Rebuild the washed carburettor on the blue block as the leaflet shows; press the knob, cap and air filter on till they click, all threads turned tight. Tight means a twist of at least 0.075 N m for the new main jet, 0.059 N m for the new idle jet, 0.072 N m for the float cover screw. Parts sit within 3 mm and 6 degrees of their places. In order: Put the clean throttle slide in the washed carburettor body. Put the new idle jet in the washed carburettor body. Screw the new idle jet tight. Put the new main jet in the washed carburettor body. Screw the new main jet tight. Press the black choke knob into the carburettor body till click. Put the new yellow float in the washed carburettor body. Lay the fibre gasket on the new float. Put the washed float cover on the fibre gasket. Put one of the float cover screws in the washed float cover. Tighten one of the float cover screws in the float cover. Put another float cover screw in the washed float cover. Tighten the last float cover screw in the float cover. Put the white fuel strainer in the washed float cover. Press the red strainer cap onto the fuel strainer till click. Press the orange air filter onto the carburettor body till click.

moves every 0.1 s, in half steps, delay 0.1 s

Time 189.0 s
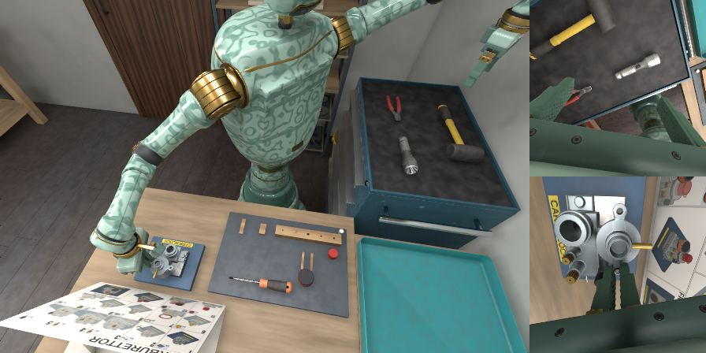C553 R411692312500600500490500400008e407648384 L649601412500600499425500434110e629566479

R500498500500602500500
R500498500500602500500e492490499
R500498500500602500500
R500498498500604500500
R500498498500604500500e494490499
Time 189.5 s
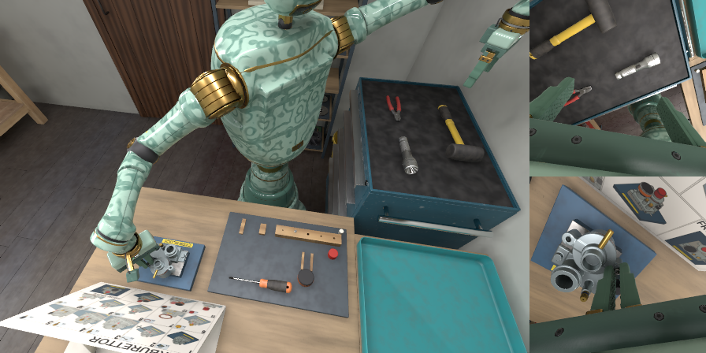C553 R411693312499600500407500463008e404644384 L649601412500600499425500434110e629565479

R500498498498602500500
R500498498498602500500
R500498498498602500500e492490501
R500498498500602500500
R500498498500602500500e494492499
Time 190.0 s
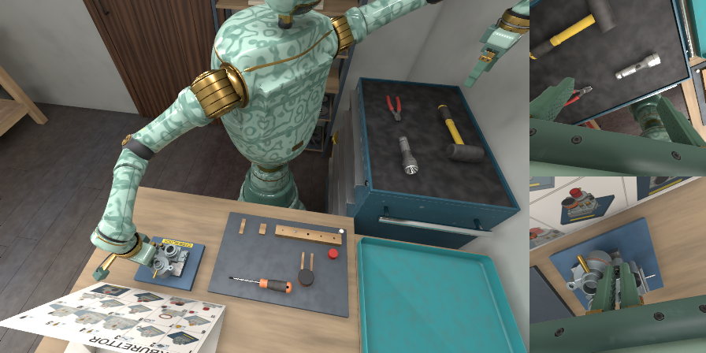C553 R411693312499600501413499548008e402641384 L649601412500600499425500434110e629565479

R500498498498602500500
R500498498498604500500
R500498498498604500500e496492500
R500498498498592500500
R500498498498554500500
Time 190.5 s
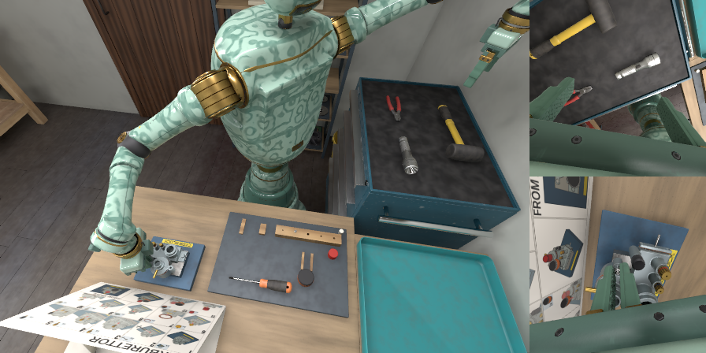C553 R412693312499600501490499599008e401639384 L649601412500600499425500434110e629565479

hold
hold
R500500500500500500500
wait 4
R500500500500500500510
R500500500500500500505
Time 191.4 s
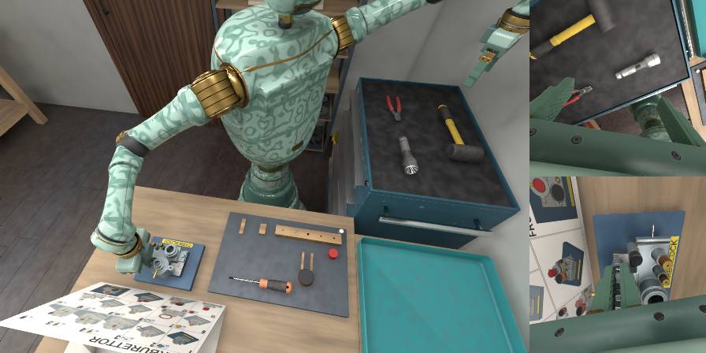C553 R412693312499600500498500600017e401638384 L649601412500600499425500434110e629565479

hold
hold
R500498500500480500500
R498498500500438500500
R498498500500408500500e506512503
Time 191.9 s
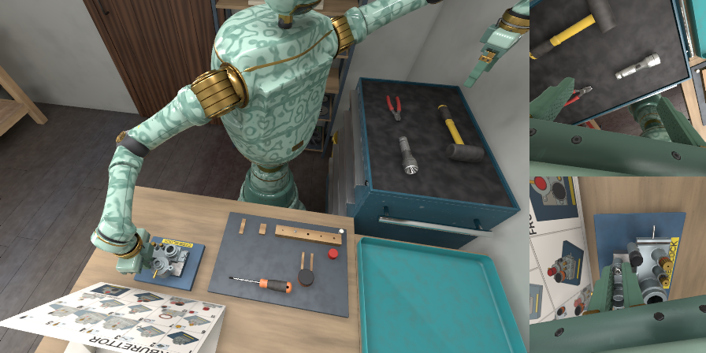C553 R412693312499600500484499599013e401638384 L649601412500600499425500434110e629565479

R500498500500398500500
R502500500500398500500
R500500502500398500500e510514501
R500500500500398500500
R500500500500398500500e508512499
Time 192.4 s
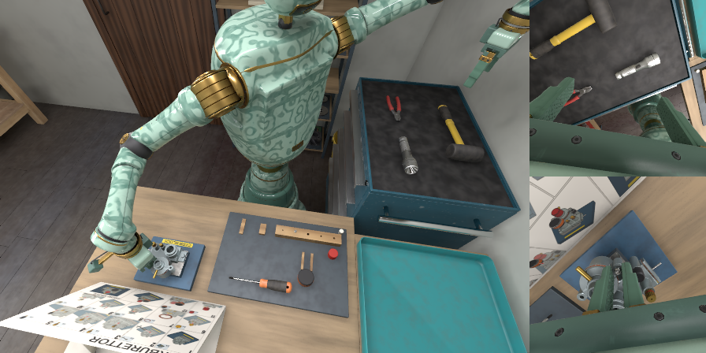C553 R412692312499600500409500542013e403642384 L649601412500600499425500434110e629565479

R498500502502398500500
R500500500500396500500e508512499
R500500500500396502500
R500500500500398502500e510512499
R500498500500398500500
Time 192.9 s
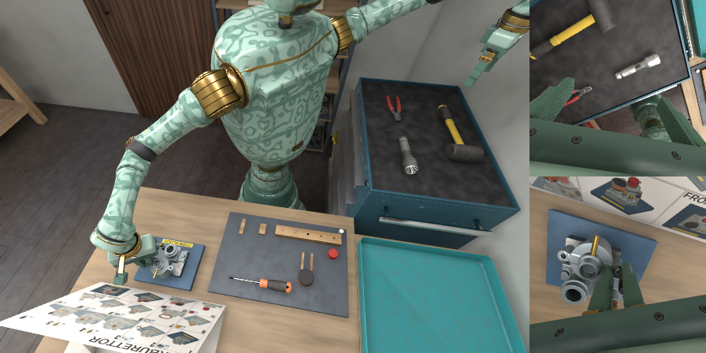C553 R411693312499600500415499447013e405645384 L649601412500600499425500434110e629565479

R500500500500398500500e510512499
R500500502500396500500
R500500500500396500500e510512499
R498498500500398502500
R500498500500398502500e510512499
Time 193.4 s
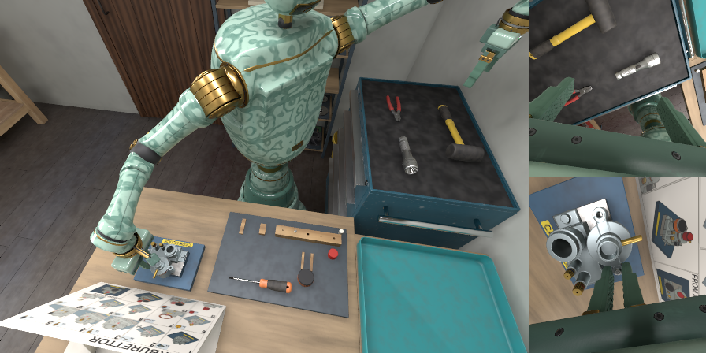C553 R411692312499600500508500400013e407648384 L649601412500600499425500434110e629565479

R500500500500398500500
R500500500500398500500e510514499
R500500502500398500500
R500500502500398500500e510512499
R500500500500396500500
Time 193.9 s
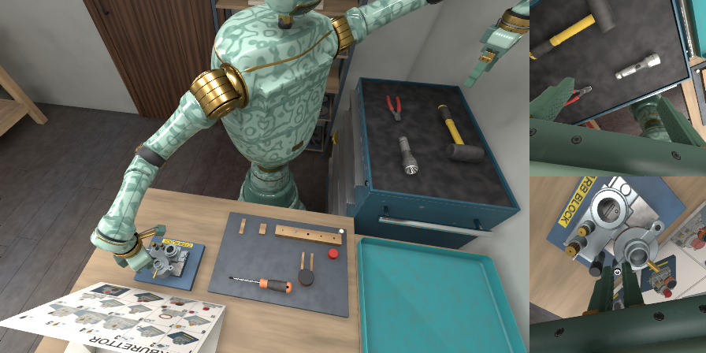C553 R411692312499600500582500443013e410651384 L649601412500600499425500434110e629565479

R500500500500396500500e512512497
R500500500500418500500
R500500500500460500500
hold
hold
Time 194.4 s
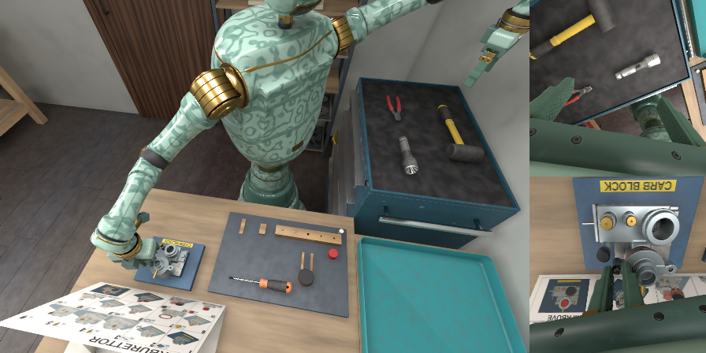C553 R411693312499600500600501508013e412653383 L649601412500600499425500434110e629565479

R500498500500500500487
hold
hold
hold
R500500502500520500500
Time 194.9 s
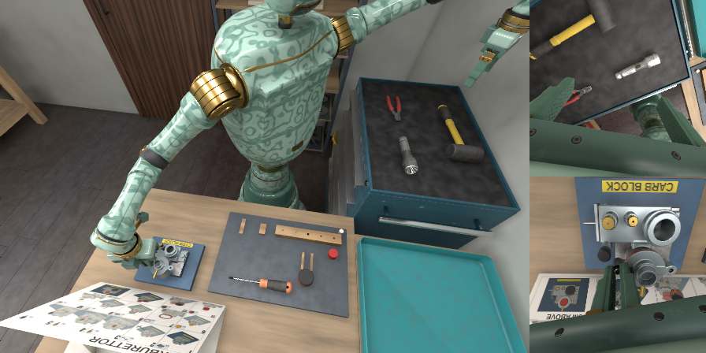C553 R411692312499600500600501508008e412653383 L649601412500600499425500434110e629565479

R500500500500562500500e498496502
R500500500500592500500
R500500500500602500500e490490503
R500500500500602500500
R500500500500602500500e490492503
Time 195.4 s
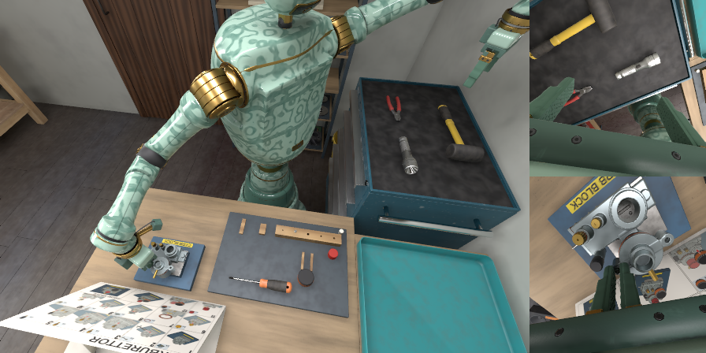C553 R411693312499600500574500433008e409650384 L649601412500600499425500434110e629565479

R500500500500602500500
R500500500500604500500e492490503
R500500500500602500500
R500498500500602500500e492490501
R500498500500604500500
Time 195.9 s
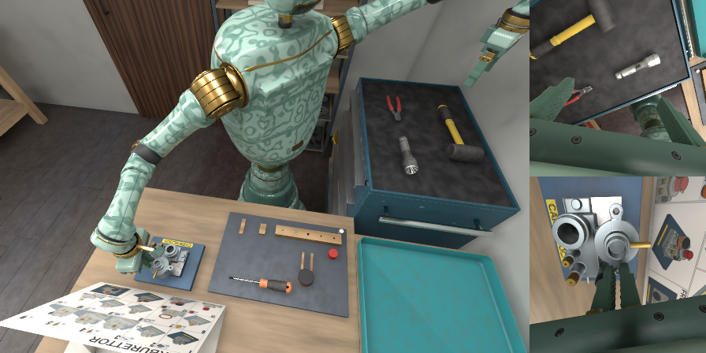C553 R411693312499600500485500401008e407647384 L649601412500600499425500434110e629565479

R500498500500602500500e492490501
R500498500500602500500
R500498500500604500500
R500498500498602500500e494492501
R500498500498602500500
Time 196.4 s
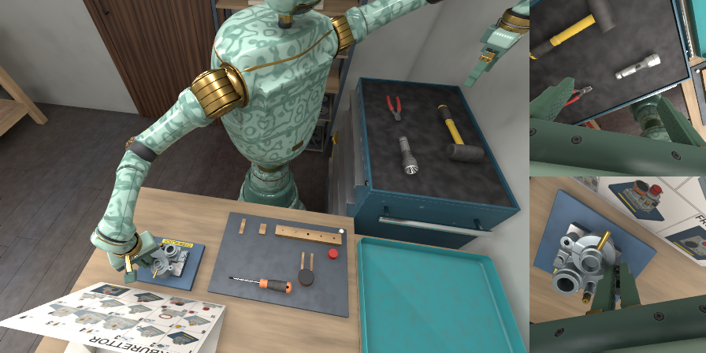C553 R411693312499600500409499459008e405644384 L649601412500600499425500434110e629565479

R500498500500602500500
R500498500500602500500e494490499
R500498500500604500500
R500498500498602500500
R500498500498602500500e494492501
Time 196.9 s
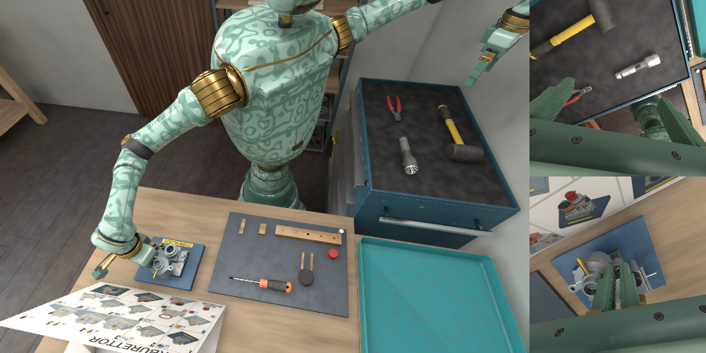C553 R412693312499600500416499554008e402641384 L649601412500600499425500434110e629565479

R500498500500602498500
R500498498498602498500e494492499
R498498498498604500500
R498498500498584500500
R498498500500542500500e500498500
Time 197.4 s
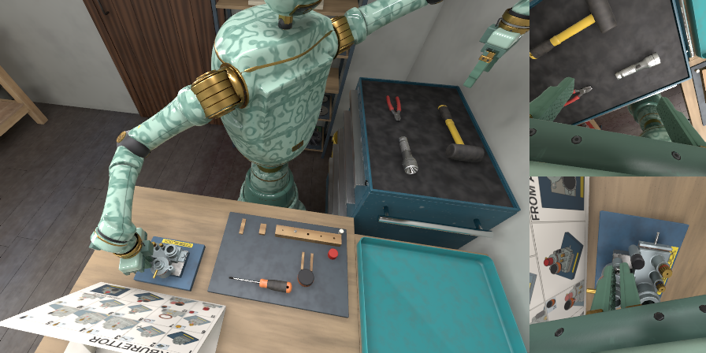C553 R412693312499600500493500600008e400638384 L649601412500600499425500434110e629566479

hold
hold
hold
R500498500500500500510
R500498500498500500505
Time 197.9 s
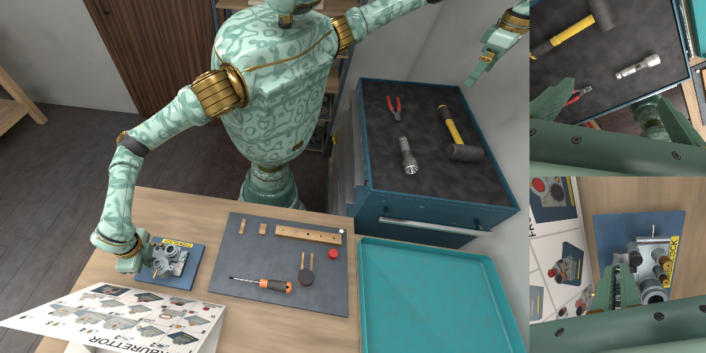C553 R412693312500600500498500600017e401638384 L649601412500600499425500434110e629565479

hold
hold
R500500500502478502500
R500500500502438502500
R500500500500408500500e506512501
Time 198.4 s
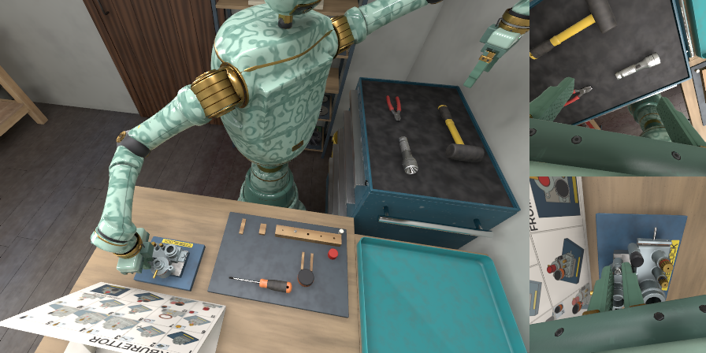C553 R412693312499600500476499597013e401638384 L649601412500600499425500434110e629565479

R500500500500398500500
R500498500500398500500e508512501
R500498500500398500500
R500500500502398500500e508512499
R498502502502398502500
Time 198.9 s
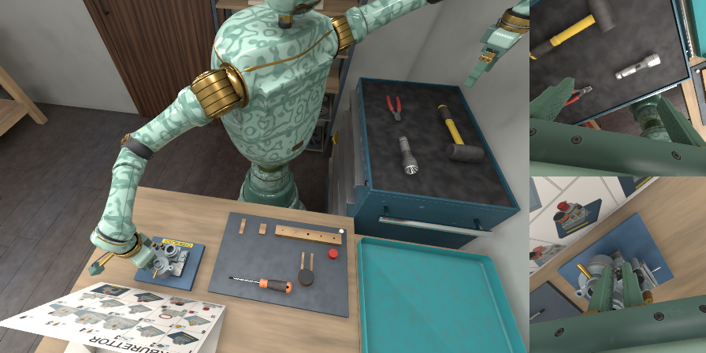C553 R412692312499600500406499533013e403642384 L649601412500600499425500434110e629565479

R500500502500398500500
R500500500500396500500e508512501
R500500500500396500500
R500500500500398500500e510512499
R500498500500398502500
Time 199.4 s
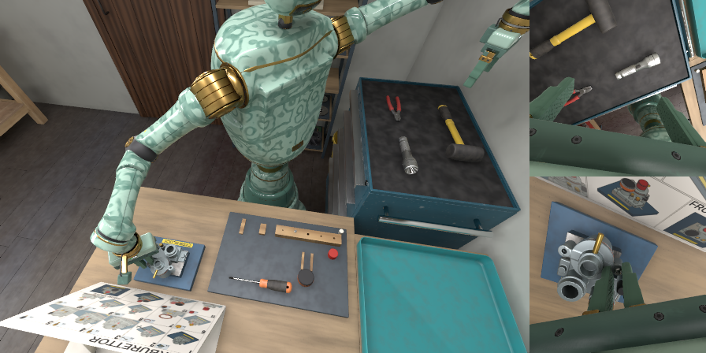C553 R412693312500600500421500439013e405645384 L649601412500600499425500434110e629565479

R500500500500398502500e510512499
R500500502500398500500
R500500502500398500500e510512499
R498500500500398500500
R500498500500398500500e510512497
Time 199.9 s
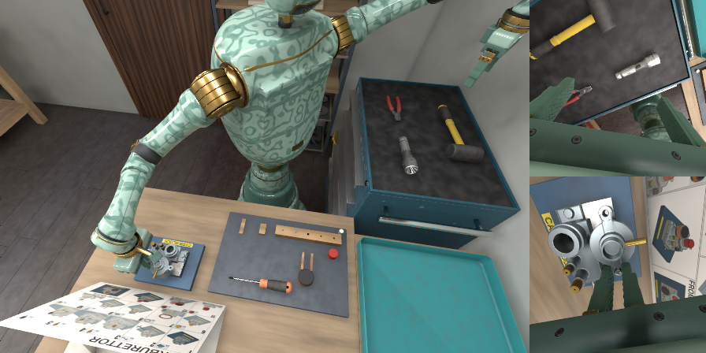C553 R411693312500600500507500400013e407648384 L649601412500600499425500434110e629565479

R500498500500398502500
R500500500500396502500e510512497
R500500500500398500500
R500500500500398500500e510512499
R500500502500396500500
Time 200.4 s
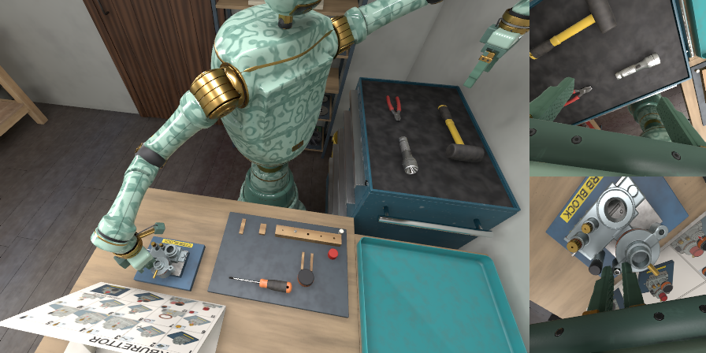C553 R411693312499600500588501452013e410651384 L649601412500600499425500434110e629565479

R500500500500398500500e512512497
R500500500500418500500
R500500502500460500500
R500498500500490500500
hold
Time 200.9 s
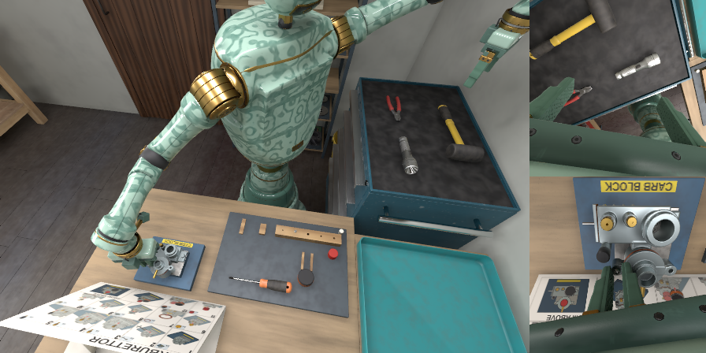C553 R412693312499600500600501508013e412653383 L649601412500600499425500434110e629565479

R500500500500500500487
hold
hold
hold
R500500502500520500500
R500500502500562500500e496496500
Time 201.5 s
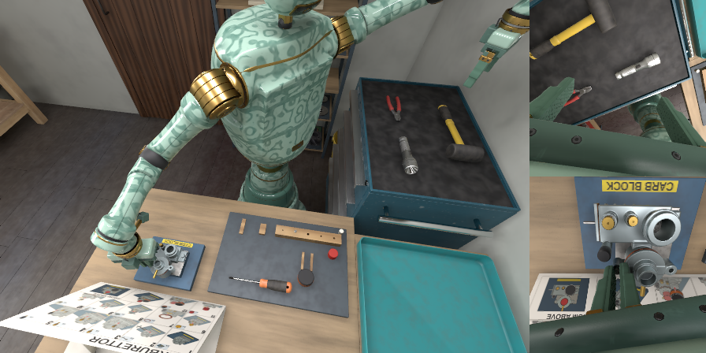C553 R411692312499600500600501505008e411652383 L649601412500600499425500434110e629565479

R500500502500592500500
R500500500500602500500e492490501
R500500500500602500500
R500500500500602500500e490490501
R500500500500604498500
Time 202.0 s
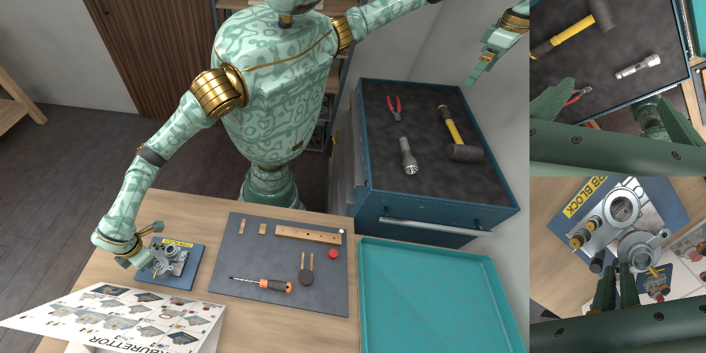C553 R411693312499600500560501420008e409650384 L649601412500600499425500434110e629565479

R500500500500604498500e492490503
R500500500500602500500
R500500500500602500500e492490501
R500500500500602500500
R500500500500602500500e492492501
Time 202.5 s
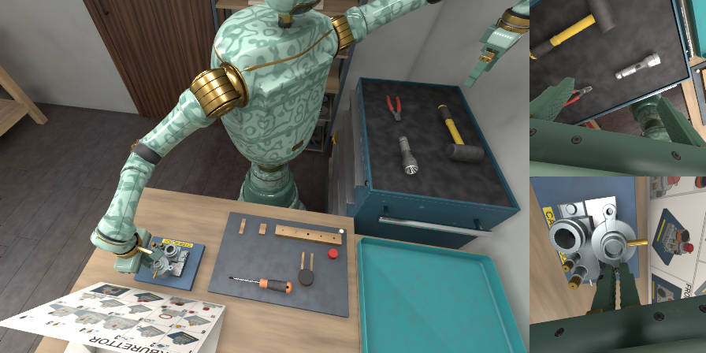C553 R411693312499600500475500403008e406647384 L649601412500600499425500434110e629565479

R500500500500604500500
R500500500500602500500e492490501
R500500500498602500500
R500500500498602500500e494492501
R500500500500602500500
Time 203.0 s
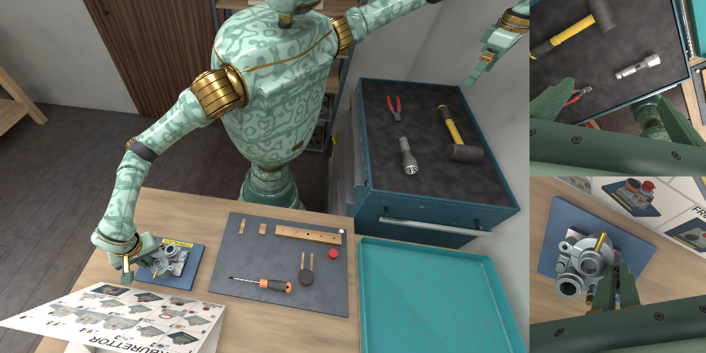C553 R411693312499600500405499468008e404644384 L649601412500600499425500434110e629565479

R500500498500604498500e494490499
R500500498500604498500
R500500498498602500500e494492501
R500500498498602500500
R500500498500602500500e494492501
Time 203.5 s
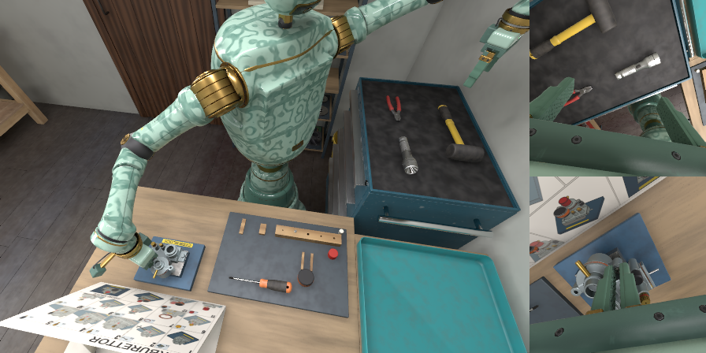C553 R412693312499600500421499562008e402641384 L649601412500600499425500434110e629566479

R500500498500602500500
R500500498498602500500
R498500500498584500500e498496502
R498500500498542500500
hold
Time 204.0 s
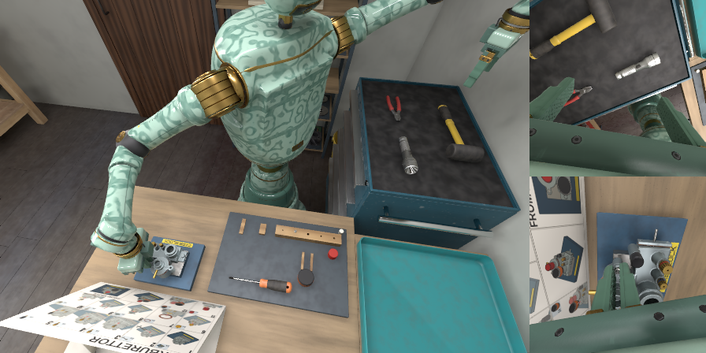C553 R412693312499600500496500600008e401639384 L649601412500600499425500434110e629565479

hold
hold
hold
R500500498500500500510
R500500500500500500505
R498500500
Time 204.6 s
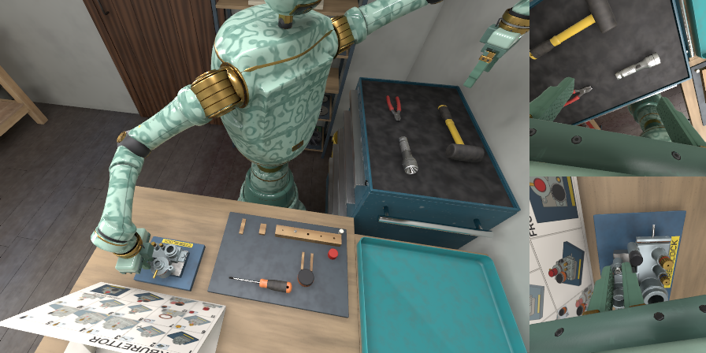C553 R412693312499600500497500600013e401639384 L649601412500600499425500434110e629565479

hold
R500498500500480500500
R502500500500438500500
R502500500500408500500e506510499
R500500502500398500500
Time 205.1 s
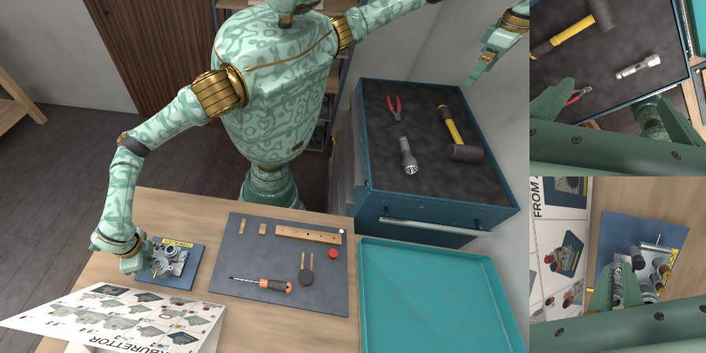C553 R412693312499600500457500590013e401640384 L649601412500600499425500434110e629565479

R500500500500398500500e508512499
R500498500500398502500
R500498500500398502500e508512499
R500500500502398500500
R500502502502396500500e508512499
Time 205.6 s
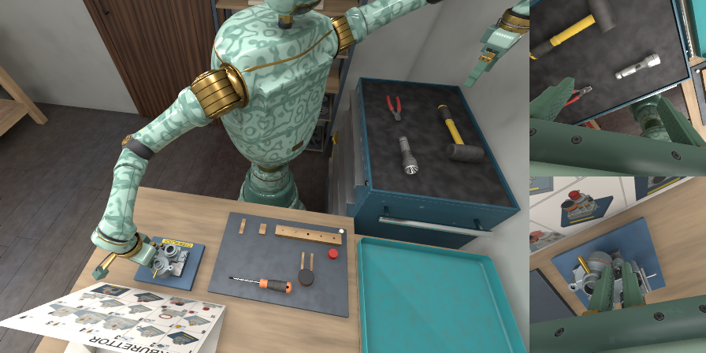C553 R412693312499600500401499514013e403643384 L649601412500600499425500434110e629565479

R500500502500396500500
R498500500500398500500e508512499
R500500500500398502500
R500500500500398502500e510512499
R500498500500398500500
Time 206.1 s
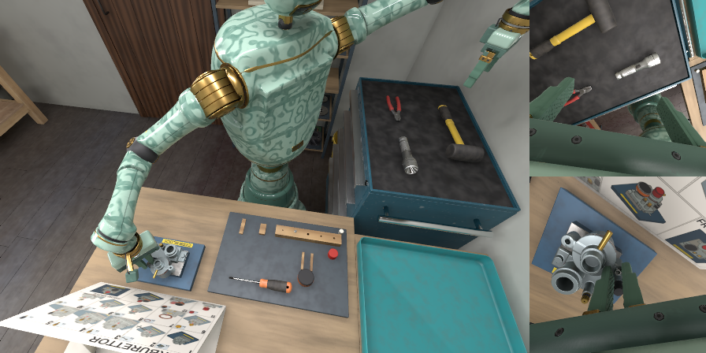C553 R412693312499600500434499425013e406646384 L649601412500600499425500434110e629565479

R500500500500398500500e510512499
R500500502500398500500
R498500502500396502500e508510499
R500498500500396502500
R500498500500398500500e510512497
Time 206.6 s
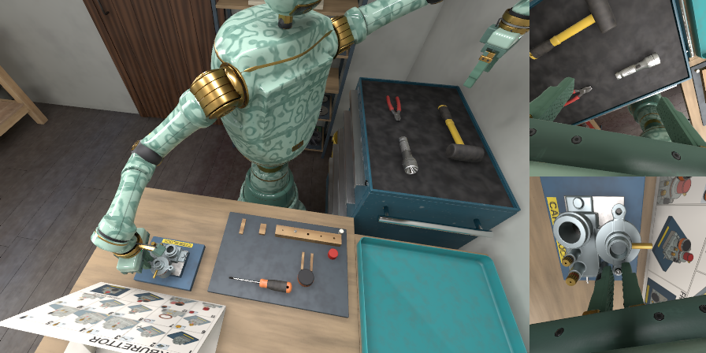C553 R412693312499600500527500404013e408648384 L649601412500600499425500434110e629565479

R500500500500398500500
R500502500500398500500e512512497
R500500500500398500500
R500500500500398500500e512512497
R500500502500398500500
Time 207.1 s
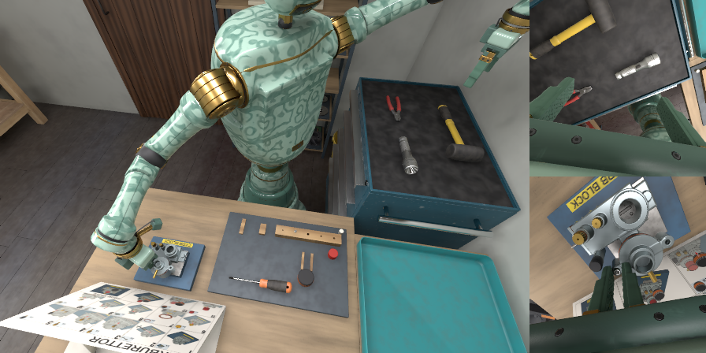C553 R412693312500600500595500470013e411652384 L649601412500600499425500434110e629565479

R500500502500418500500e508510499
R500498500500458502500
R500498500
R498500500500500500500
R500500500500502498488
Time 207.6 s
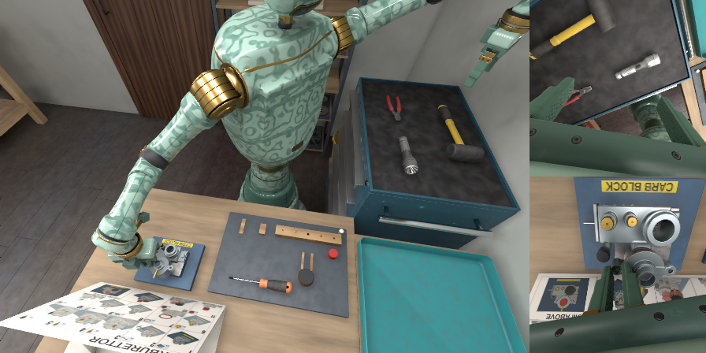C553 R411693312499600500600501508013e412653383 L649601412500600499425500434110e629566479

hold
R502500500500500500500
hold
hold
hold
R500498500500540500500
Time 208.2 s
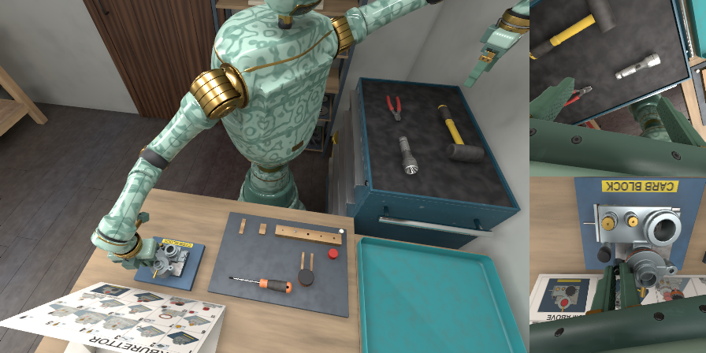C553 R411693312499600500600501507008e412653383 L649601412500600499425500434110e629566479

R500498500500580500500e494492503
R502498500500592500500
R502498500500592500500
R500498500498594500500e492494503
R500498500498594500500
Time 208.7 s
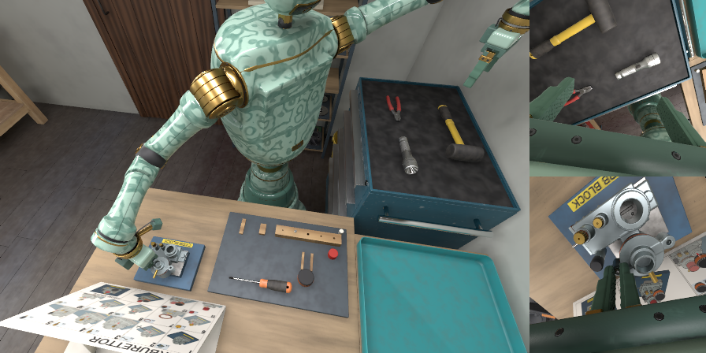C553 R411693312499600500578501437008e409650384 L649601412500600499425500434110e629565479

R500498500500594500500
R500498500500592498500e494492501
R500498500498592498500
R500498500498594500500
R500498500500594500500e492490499
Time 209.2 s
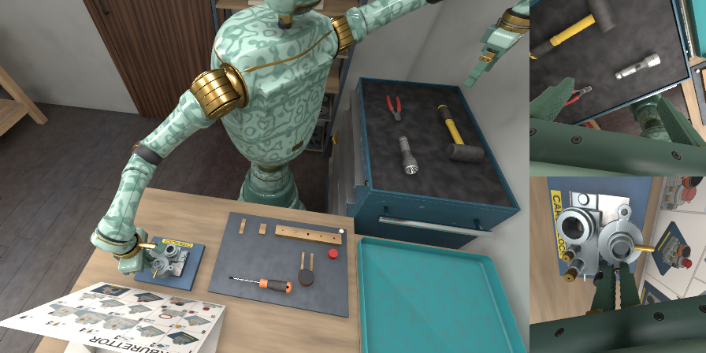C553 R411693312499600500499500400008e407647384 L649601412500600499425500434110e629565479

R500498500500594500500
R500498500500592500500e494490499
R500498500500590500500
R500498500500576500500
R500498500500560500500e496496500
